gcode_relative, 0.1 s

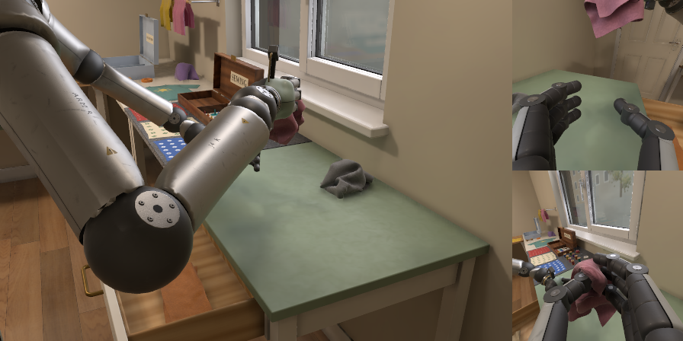R 563 -54 1103, 62 78 -10, 78 -62 0, 1, tips 0 -8 146, 23 3 146, 0 10 148, -23 -1 146. L 559 133 877, 26 -96 -5, -97 -26 1, 46, tips 0 32 144, 23 -31 146, 0 -31 146, -23 -31 146. Base. Camera 130 -896 1327, 37 84 -39, 91 -41 -1

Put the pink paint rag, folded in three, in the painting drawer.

T1 G91 G1 X0.0 Y0.0 Z0.0 A0.0 B0.0 C0.0 S0.0
T2 G91 G1 X0.0 Y0.0 Z0.0 A0.0 B0.0 C0.0 S46.2
